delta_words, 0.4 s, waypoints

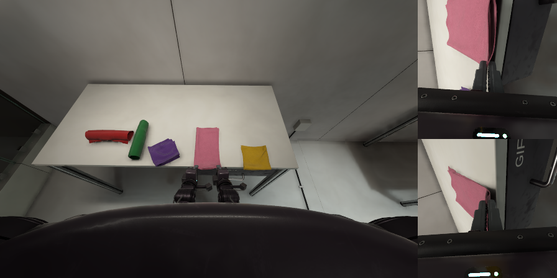R 52 728 272, -12 57 82, 0 82 -57, 3. L -67 730 272, 12 58 81, -1 82 -58, 3. Base. Head 0 58. Camera 1641, 0 85 53, 100 0 0

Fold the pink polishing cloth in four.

R left 1 up 37 away 6 tipnear 5 open 1 L left 1 up 36 away 5 tipnear 5 open 1 B500500500 E500500
